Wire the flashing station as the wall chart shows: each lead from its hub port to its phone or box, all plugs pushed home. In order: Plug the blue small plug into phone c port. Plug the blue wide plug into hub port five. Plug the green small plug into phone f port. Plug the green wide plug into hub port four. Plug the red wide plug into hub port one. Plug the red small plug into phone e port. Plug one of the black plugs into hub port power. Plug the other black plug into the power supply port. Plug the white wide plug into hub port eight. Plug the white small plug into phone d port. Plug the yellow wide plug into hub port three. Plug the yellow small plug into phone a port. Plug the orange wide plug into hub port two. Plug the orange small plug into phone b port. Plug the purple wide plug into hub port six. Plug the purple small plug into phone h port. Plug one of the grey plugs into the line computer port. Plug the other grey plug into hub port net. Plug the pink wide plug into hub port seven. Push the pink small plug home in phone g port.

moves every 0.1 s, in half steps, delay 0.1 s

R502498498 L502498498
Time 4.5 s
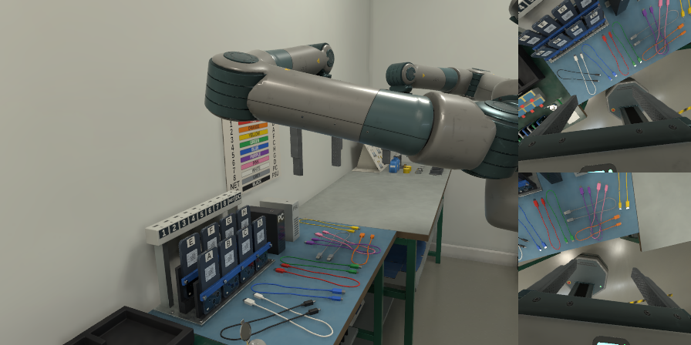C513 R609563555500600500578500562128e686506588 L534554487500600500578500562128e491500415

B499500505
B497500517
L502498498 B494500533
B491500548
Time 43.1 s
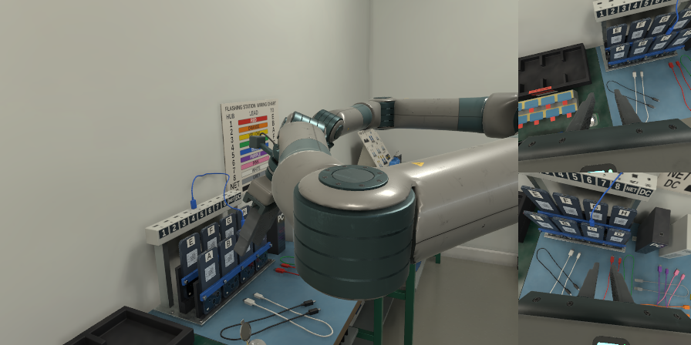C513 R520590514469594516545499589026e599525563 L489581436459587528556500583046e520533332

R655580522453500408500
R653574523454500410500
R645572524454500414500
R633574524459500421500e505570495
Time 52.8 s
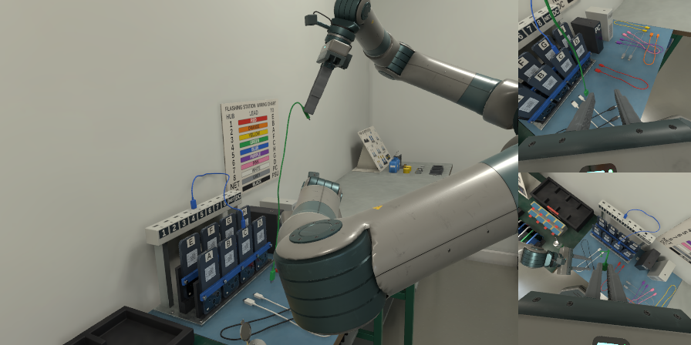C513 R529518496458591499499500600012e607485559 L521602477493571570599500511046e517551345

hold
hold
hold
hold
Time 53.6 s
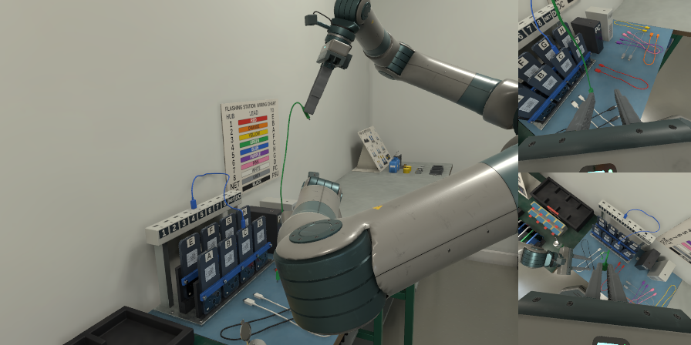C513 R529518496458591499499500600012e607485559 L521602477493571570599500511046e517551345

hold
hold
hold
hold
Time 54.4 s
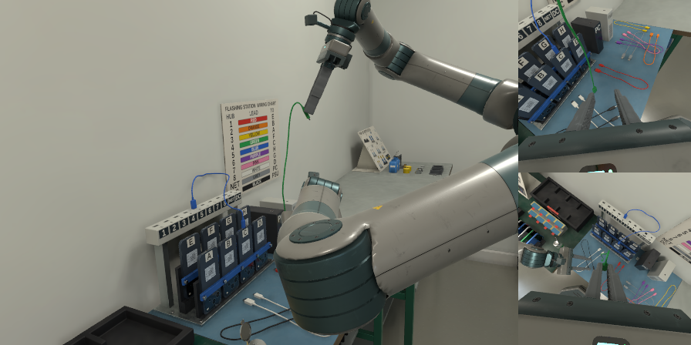C513 R529518496458591499499500600012e607485559 L521602477493571570599500511046e517551345

hold
hold
hold
hold
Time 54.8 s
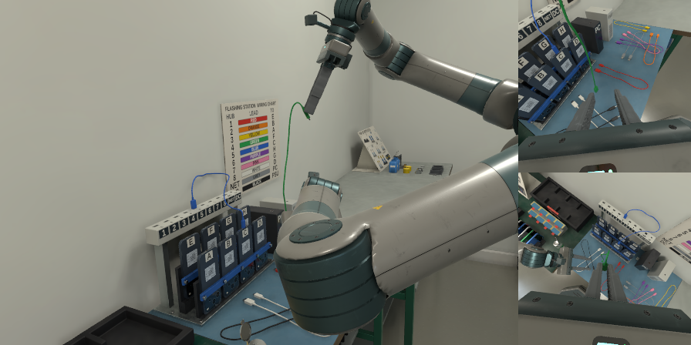C513 R529518496458591499499500600012e607485559 L521602477493571570599500511046e517551345

hold
hold
hold
hold
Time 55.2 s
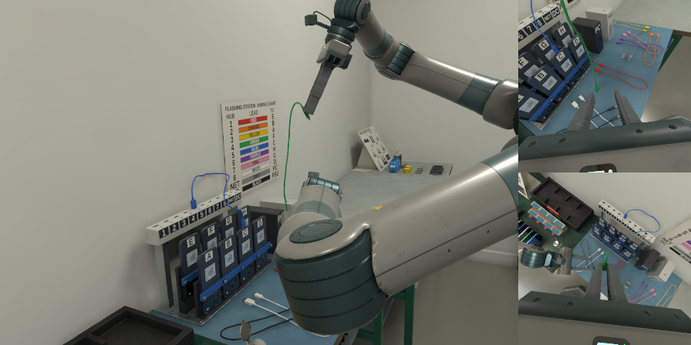C513 R529518496458591499499500600012e607485559 L521602477493571570599500511046e517551345

hold
hold
hold
hold
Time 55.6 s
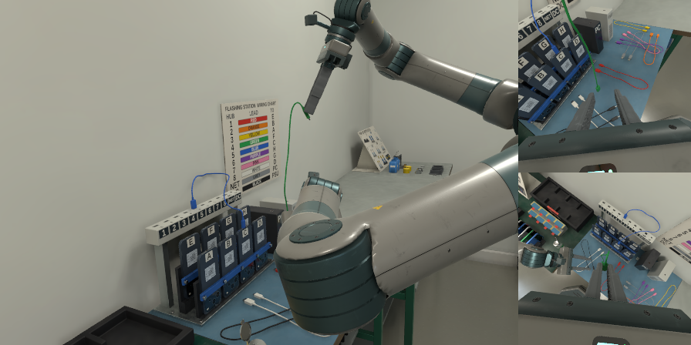C513 R529518496458591499499500600012e607485559 L521602477493571570599500511046e517551345

hold
hold
hold
hold
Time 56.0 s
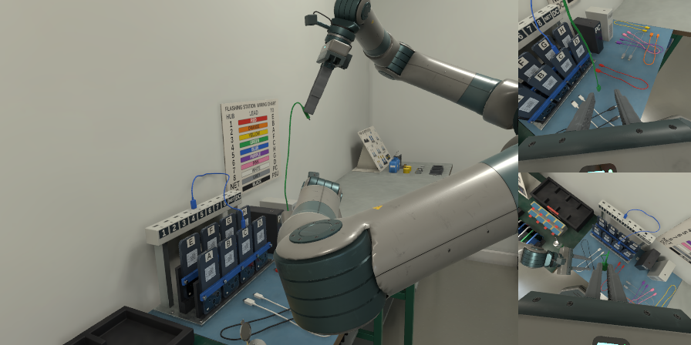C513 R529518496458591499499500600012e607485559 L521602477493571570599500511046e517551345

hold
hold
hold
hold
hold
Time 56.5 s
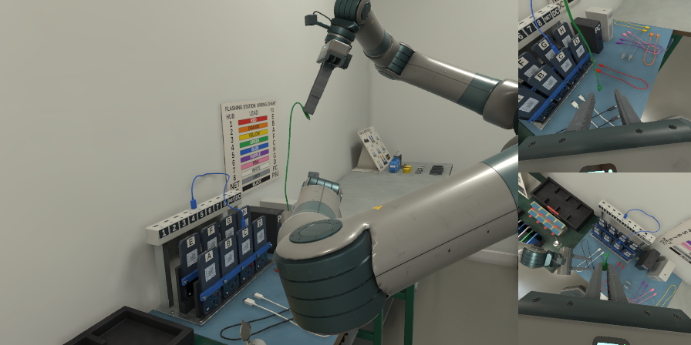C513 R529518496458591499499500600012e607485559 L521602477493571570599500511046e517551345

hold
hold
L505508507498490500500
L508520515496478501500
L515538528492458499500
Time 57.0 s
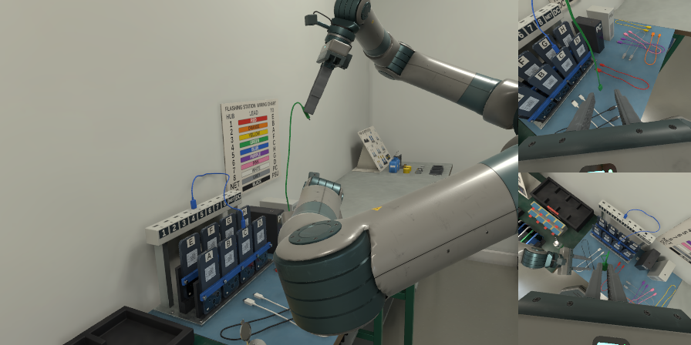C513 R529518495458591499499500600012e607485559 L521604478489571569599500516046e516553347

L514554540488440498500
L512566549487426496500
L506572552487416494500
L500572549487416492500
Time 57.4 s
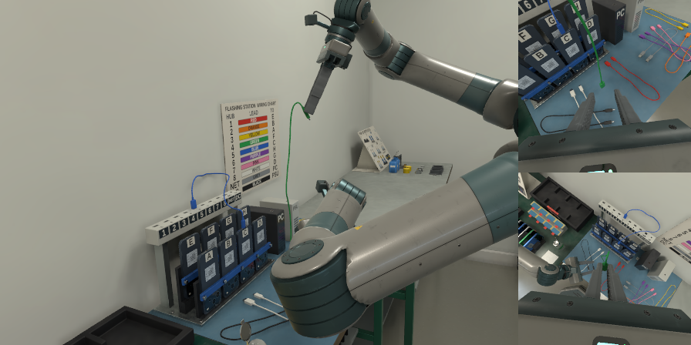C513 R529518496458591499499500600012e607485559 L523613484470576557588500547046e516563362

L491570544489420492500
L482558537491436495500
L475546532493452497500
L468530527496472501500
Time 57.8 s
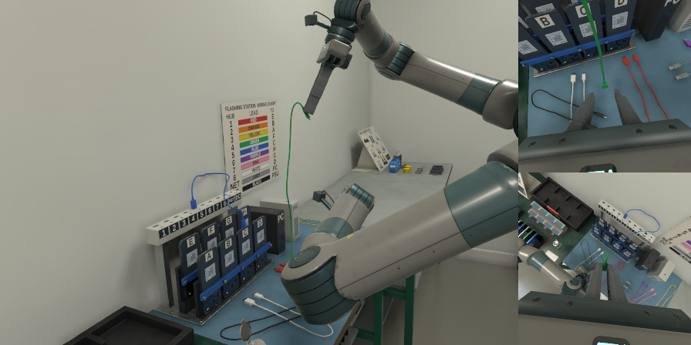C513 R529518496458591499499500600012e607485559 L520625492453581535560500580046e520577388

L465520524496488503500
L471512519
L480506513
L489500508500500502500
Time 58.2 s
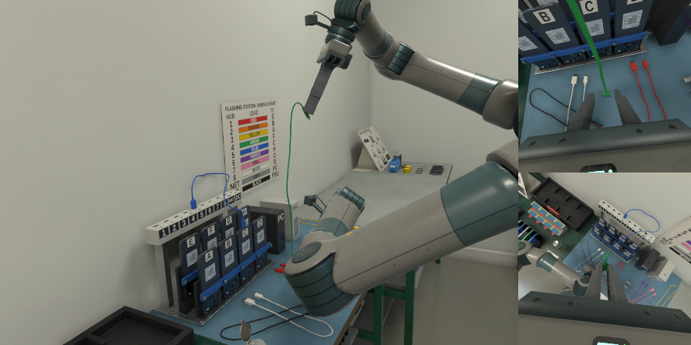C513 R529518496458591499499500600012e607485559 L514629496450581529553502585046e522579396

L496498503
hold
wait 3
L502498498
hold
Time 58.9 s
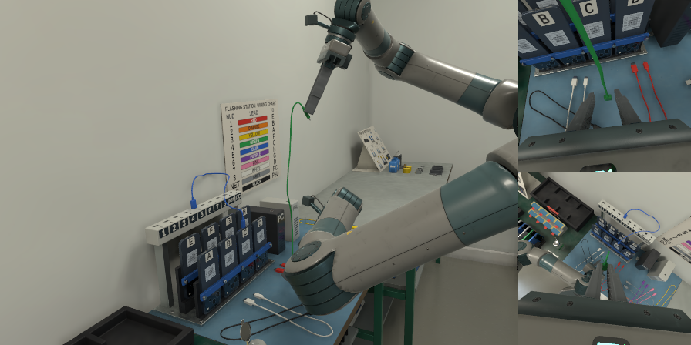C513 R529518496458591499499500600012e607485559 L514629497449581529553502585046e522579397

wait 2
L504498499500502500500
L508500501
L511500504502504500500
L513498504502504500500
hold
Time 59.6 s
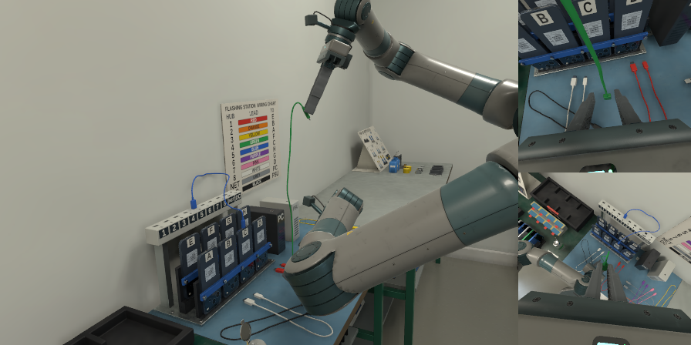C513 R529518496458591499499500600012e607485559 L514629497450581530554502584046e522579396

L506498501
hold
L502498500500500500460
L502498500500500500460
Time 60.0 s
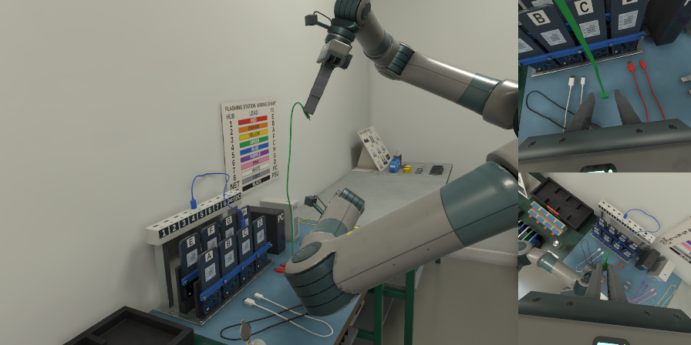C513 R529518496458591499499500600012e607485559 L516629498450581531555502584046e522579396

L502498500500500500460
L502498500500500500484
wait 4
R488496516 L497488492
R470494539 L494476485
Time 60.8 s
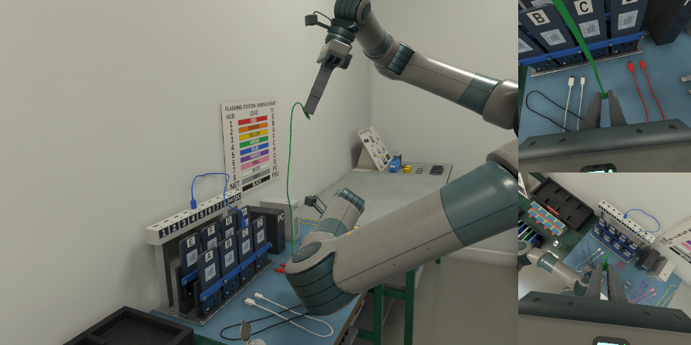C513 R529518496458591499499500600012e607485559 L516629498450581531555502584016e522579396

R447490573500502502500 L483454470502500498500
R433490602500506502500 L475434457
R444492620501514504500 L465414445502500498500
R467498625501522508500 L458398438502498500500e471444442
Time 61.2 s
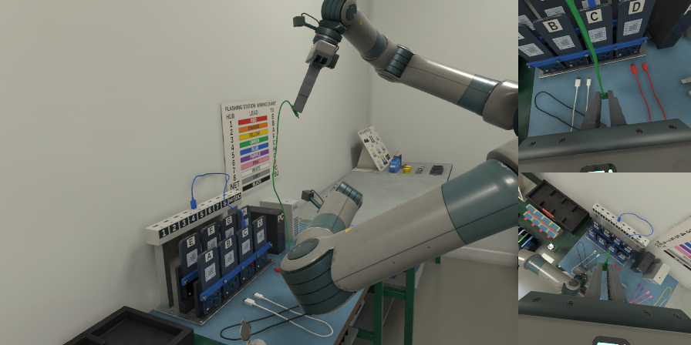C513 R519516509458591499501501600012e608488561 L512621492451581532555500584016e518573389

R500504619504532510500 L453386432500496500500e470438440
R526508613504536512500 L449378431500496500500e472432440
R537518608504538512500 L447376435
R538530603504536510500 L446378442
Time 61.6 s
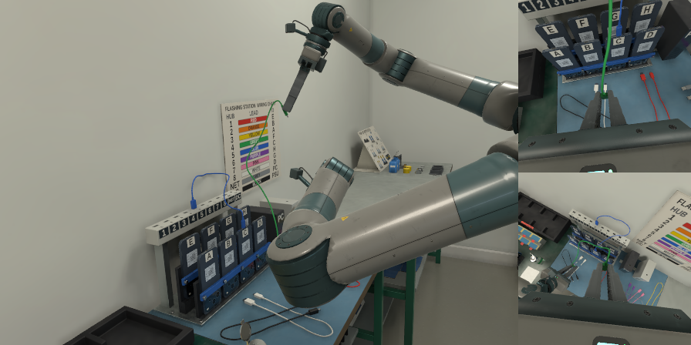C513 R518517527454589507516500599012e614490567 L505604482451581532554500584016e514564381

R536556598504530510500 L445378456
R533580592504522510500 L444380468
R530602586506516511500e561566553 L445382482500502500500
R527612583506512511500e562568549 L444384493500504500500
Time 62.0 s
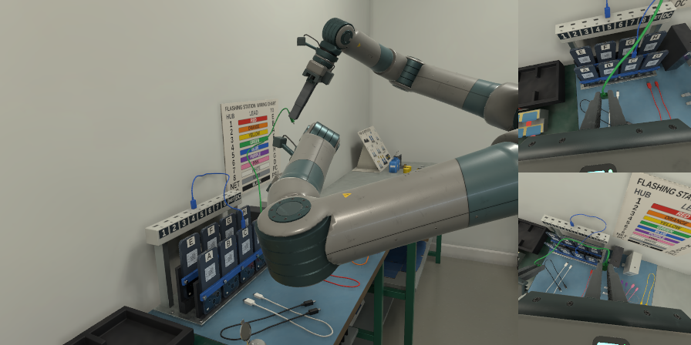C513 R524528547450585519535500593012e627499579 L494581473451581532554500584016e510547372

R518606574504508512500e557568542 L436394508500504500500
R506592566504504510500e543566532 L429410525
R489566556503500508500 L419436551498500498500
R471542547503496508500 L408458571498496498500
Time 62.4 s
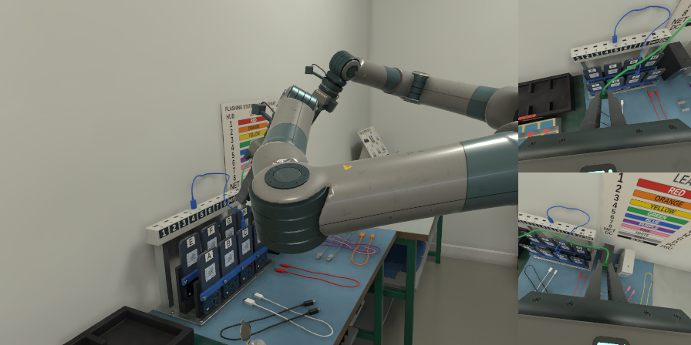C513 R527545559446581523540500592012e635508584 L484565475452581532555500583016e509539373

R460524541503492508500 L398474589497494496500
R453516538503490506500 L396482597498494498500
R453512534503490506500 L396486599498492498500e514476629
R454512531503490506500 L399490595500492500500
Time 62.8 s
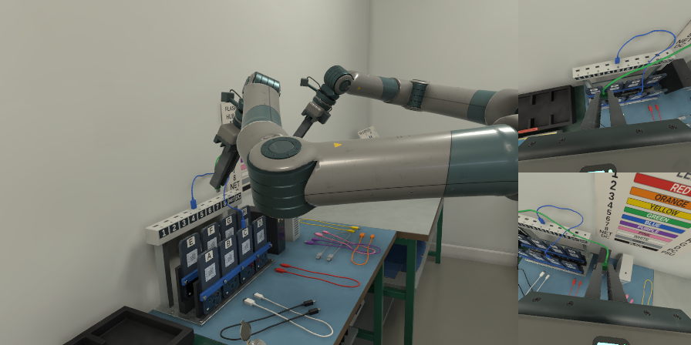C513 R520551567443579522536500593012e636513585 L467559489454584529553500585016e508532390

R462514526503492506500 L412504583500494500500
R471516519501494506500 L427522564500494502500
R483520509501496504500 L450544542500496502500
R492524501 L467560523
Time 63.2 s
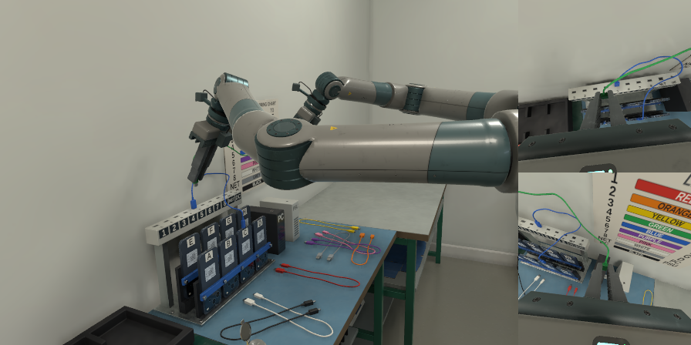C513 R513554572440577520531500595012e633516585 L450560504455585527550500587016e512528410

R500524498 L478568512
R501524496 L483568507
R501520496 L488554504
R502514498 L494538503
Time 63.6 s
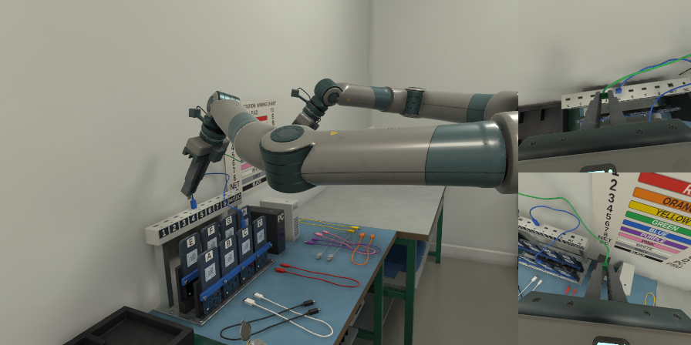C513 R512559573439577520531500595012e634519585 L445571508454585526549500587016e513532415

R502506498 L498520500
hold
hold
hold
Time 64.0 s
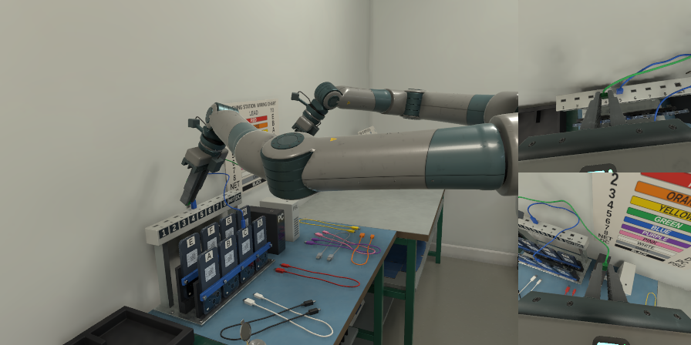C513 R512561573439577520531500595012e634520585 L444576508454585526549500587016e514535416

hold
hold
R499496496
L501496496
hold
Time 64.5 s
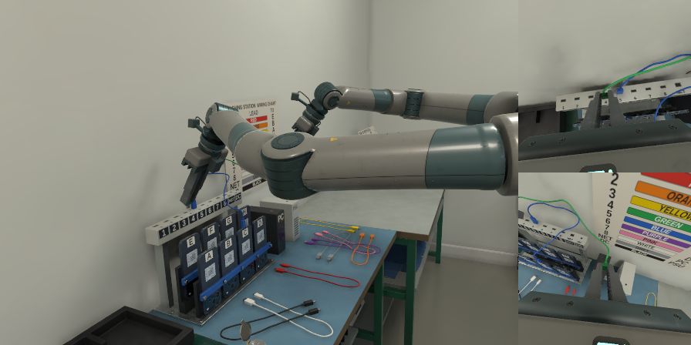C513 R511561573439577520531500595012e633520585 L444576508454585526549500587016e514535416

hold
hold
L500504498
R501498496 L496510501
L494516503
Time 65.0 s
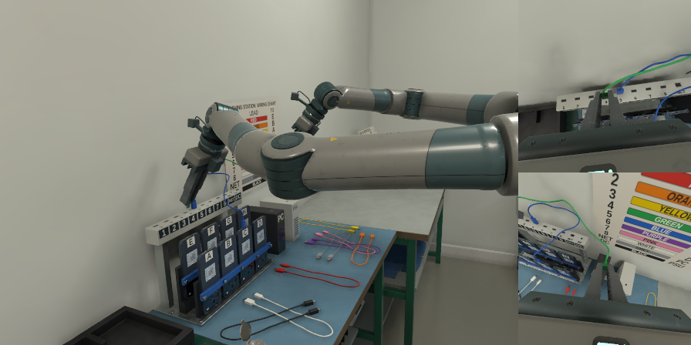C513 R511561573439577520531500595012e633520585 L444576508454585526549500587016e514535416

L492516503
L492512503
L492508501
L494504501
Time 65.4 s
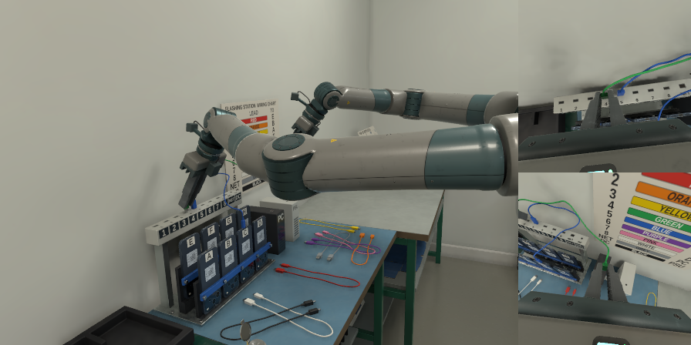C513 R511561572439577520531500595012e633520585 L442579509454585526549500587016e514536418

L496504501
L498506498
L500510498
L500514498500500502500
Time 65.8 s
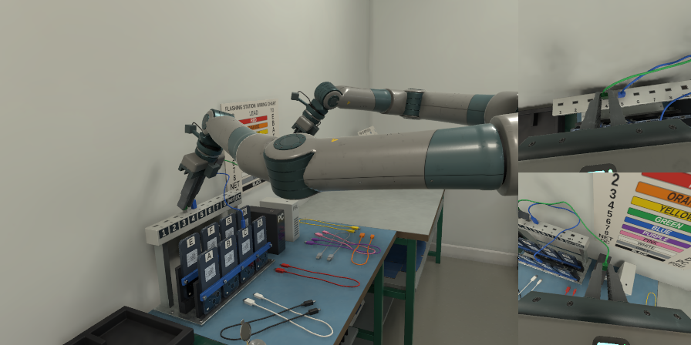C513 R512561572439577520531500595012e633520585 L441580510454585526549500587016e515536419

L502516498503500504500
L502520498503500506500
L502524498503500506500
R500498498 L501526496503500504500
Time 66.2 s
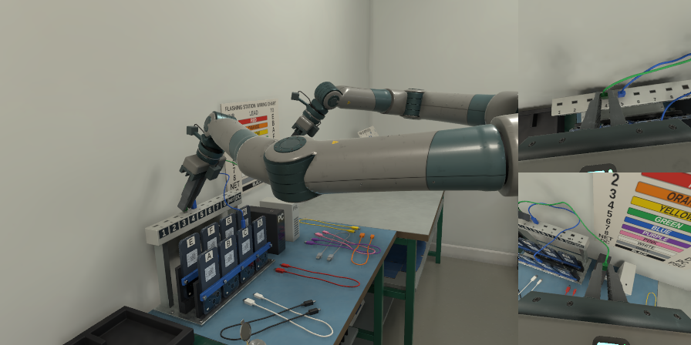C513 R512561572439577520531500595012e633520585 L442581510452583527549500587016e514537417

L501528496502500502500
hold
hold
hold
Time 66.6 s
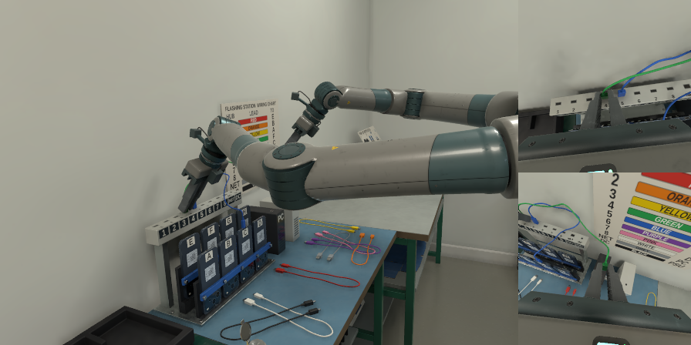C513 R512561572439577520531500595012e633520585 L442582510449581529549500587016e514540414

L502514498498500498500
L504508497
L504502497
L504498497
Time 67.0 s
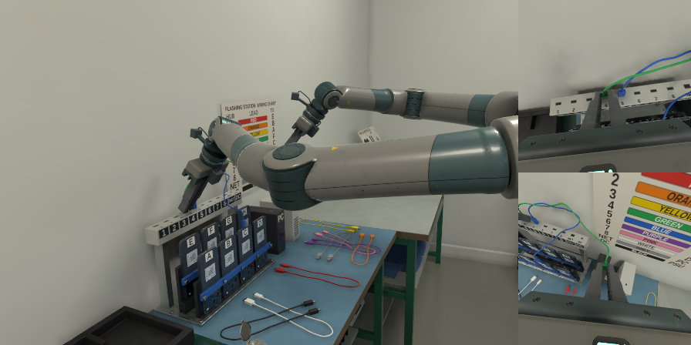C513 R511561572439577520531500595012e633520585 L442582510449581529549500587016e514539414

L504496497
L504494497
hold
hold
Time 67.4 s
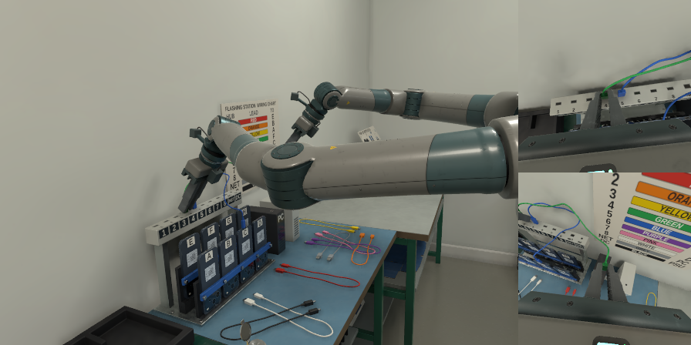C513 R511561572439577520531500595012e633520585 L442582510450582528549500587016e514539414

hold
L504496497500500500511
hold
hold
L505494495
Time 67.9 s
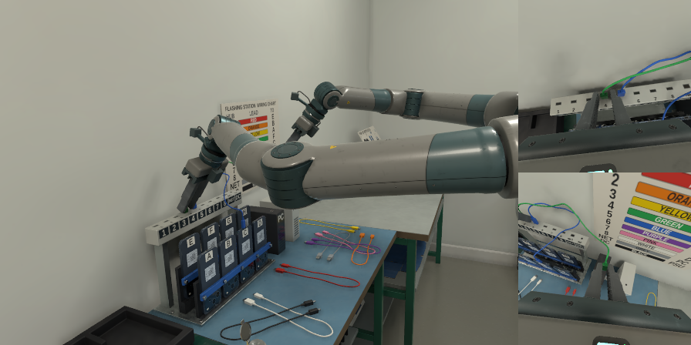C513 R511561572439577520531500595012e633520585 L442581510450582528549500587027e514539415

L509486493
L516466487e499498492
L524448482e496488485
R501498494 L531428477e493478481
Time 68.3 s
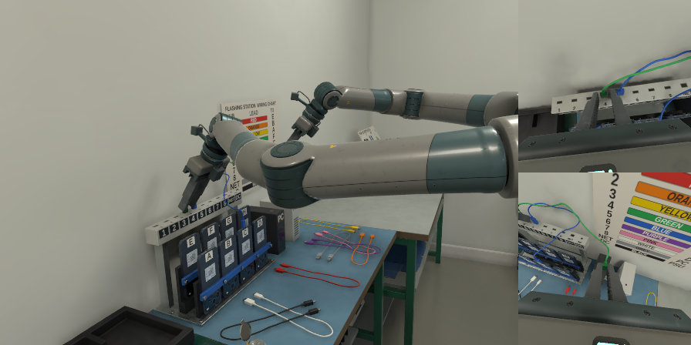C513 R511561572439577520531500595012e633520585 L443579509450582528549500587027e513538413

R496498488 L532418471500500498500
R483500468502502502500 L533424450497500494500
R467502444503506504500 L533436424495500491500
R446504413503508506500 L536458393494502485500
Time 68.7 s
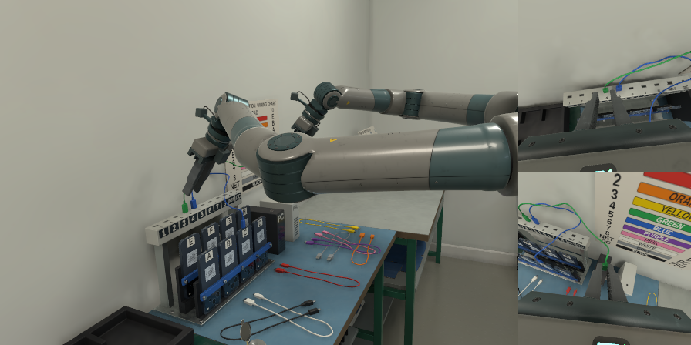C513 R510561570438576520531500595012e630520584 L449565503450582528549500587027e510532405

R430506389503510508500 L540478366491500481500
R420508375503512508500 L546490351489500479500
R417508369503514508500 L549496347488500478500
R417508369504514510500 L551496346488500478500
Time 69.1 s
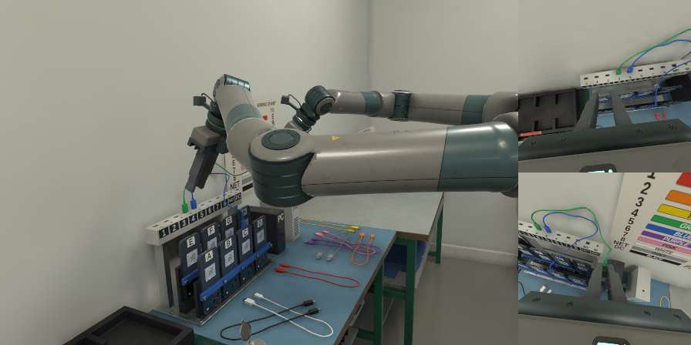C513 R498563551437574525537500593012e612521574 L456561481459588523549500587027e508531386

R419508369505512509500 L551498344486500478500
R419508371505512509500 L551496346486500478500
R419506369503512508500 L551496346486500478500
R419506371503514508500 L551496346486500478500e518474384
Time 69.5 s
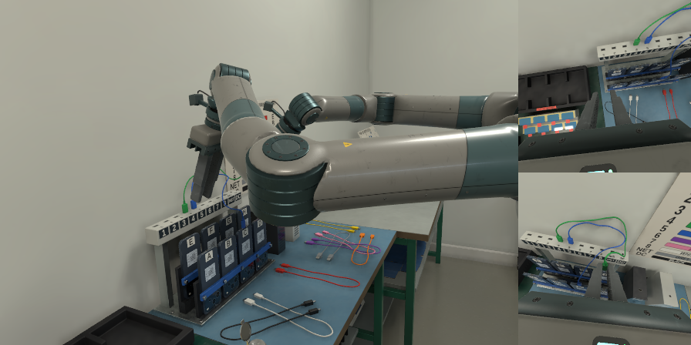C513 R483564529436570532545499589012e592521555 L464561454470594517549500587027e509530365

R421508373503512508500 L551498346486500478500
R430516387505510507500 L550496353488500478500
R441526406505508507500e451512419 L548496365489500479500e533460400
R456542440503506506500e456534414 L539496397491500483500e528460423
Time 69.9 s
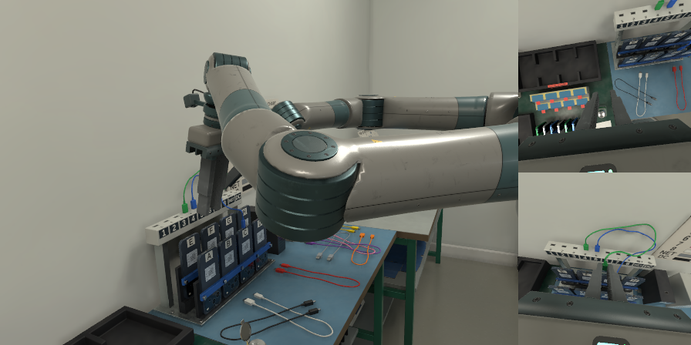C513 R470566509437567538551499586012e579522538 L472560431480597511549500587027e512527350

R471558470 L527494429492500487500
R482568491500502502500 L518496463
R490568502 L508498485
R497556505
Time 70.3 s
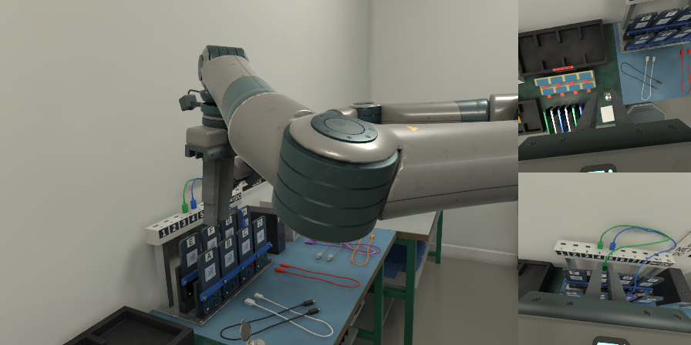C513 R463577501436565541553499585012e574530526 L477560416488599507549500587027e517522338

R498538502
R502518502
hold
hold
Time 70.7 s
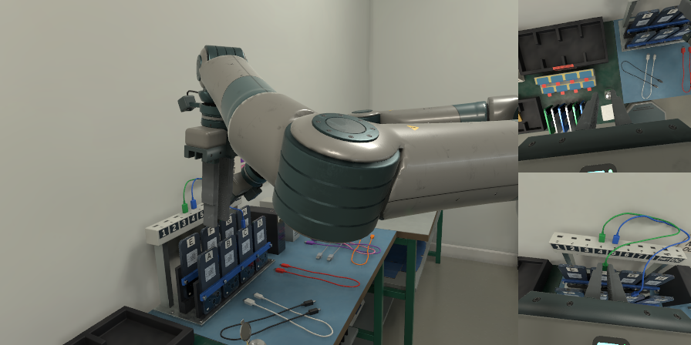C513 R463584501436565541553499585012e574533526 L477560416488599507549500587027e517522338

hold
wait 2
R505498503 L505498503
R505498505 L505496505
hold
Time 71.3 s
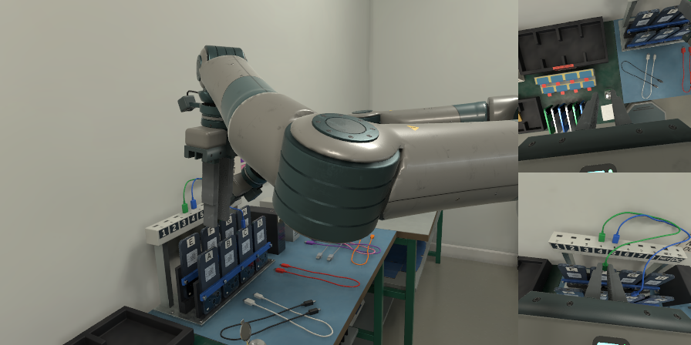C513 R463584502436565541553499585012e574533526 L477560416488599507549500587027e517522338

hold
L504498501
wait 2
R500504500498502500500
R498512500
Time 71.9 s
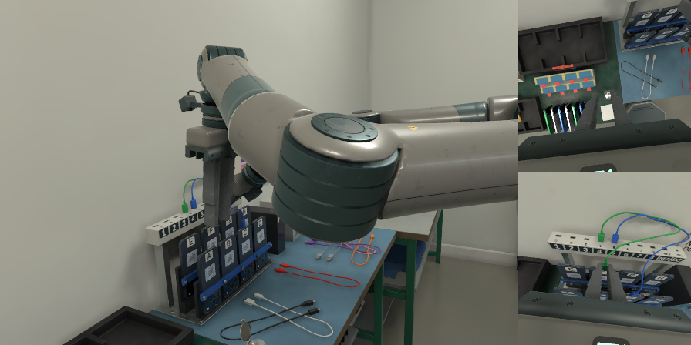C513 R463584502436565541553499585012e574533526 L477560416488599507549500587027e517522338

R494516503
R491514505
R491510507
R493506507
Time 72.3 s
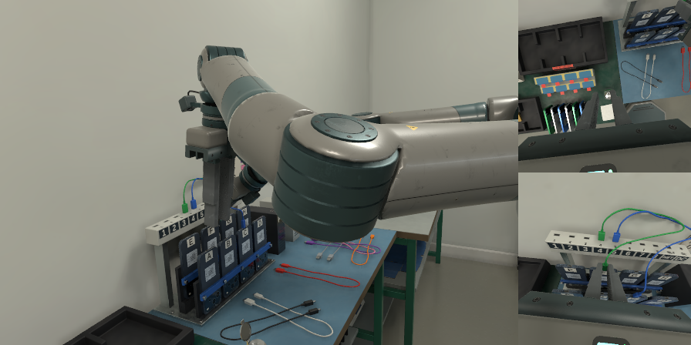C513 R461587503436565541554500584012e573535525 L477560416488599507549500587027e517522338

R495502505
R499500504
R500502502
R502506502
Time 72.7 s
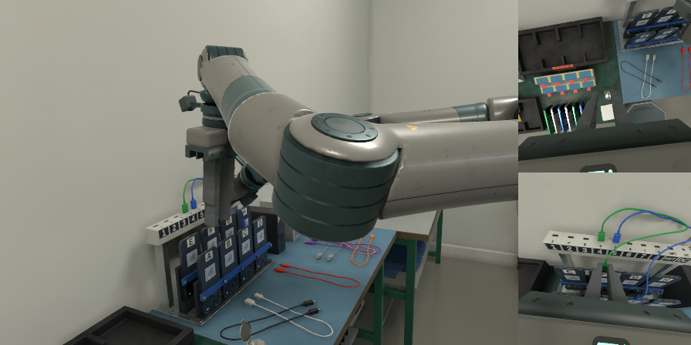C513 R460588503436565541554500584012e573535524 L477560416488599507549500587027e517522338

R502510502
R502514502502500502500
R504518501503500504500
R504520501503500506500
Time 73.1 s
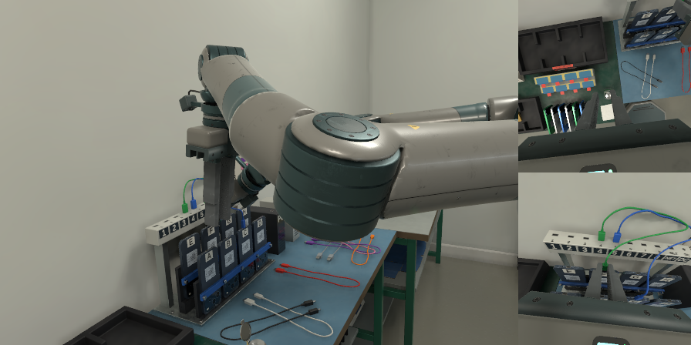C513 R460588503435564541554500584012e573536524 L477560416488599507549500587027e517522338

R504522501
R504524501500500502500
R502526502
hold
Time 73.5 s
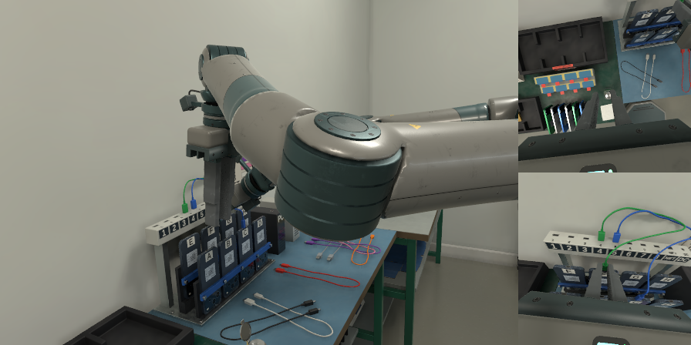C513 R460589503432559543554500584012e574537525 L477560416488599507549500587027e517522338

R502524502
hold
hold
hold
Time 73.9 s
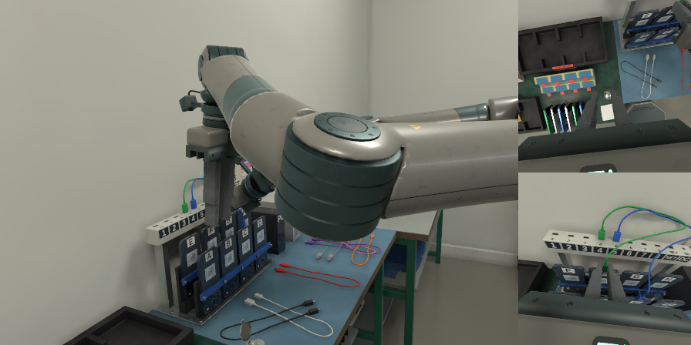C513 R460590503432559543554500584012e574538525 L477560416488599507549500587027e517522339

hold
R504512499
R504506499
R504502499
R504498499
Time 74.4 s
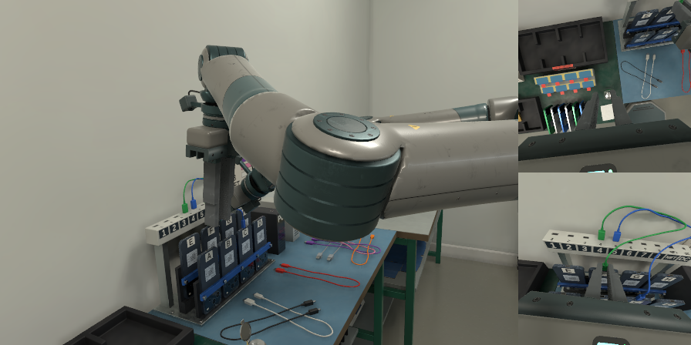C513 R460590503433560543554500584012e574537525 L477560416488599507549500587027e517522338

R504496499
R504494499
hold
hold
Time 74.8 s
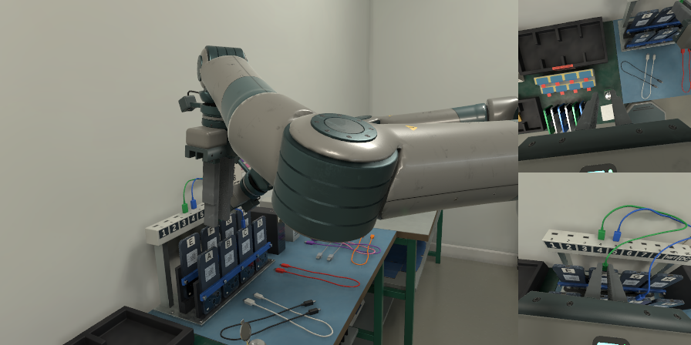C513 R460590503433561542554500584012e574537525 L477560416488599507549500587027e517522338

L510508511503502506519
R504496499500500500511 L518524522508502513500
L529550544514506522500
L542568562519508531500
